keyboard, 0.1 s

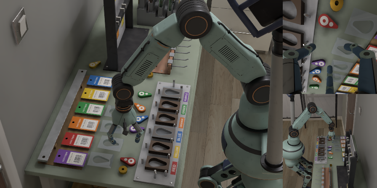R -66 1258 1109, 1 100 0, -90 1 43, 85, tips 0 -50 147, 44 25 147, -44 25 147. Base. Camera 2121, 0 68 73, 100 0 0

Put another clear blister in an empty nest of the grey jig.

> a11 f6 s2
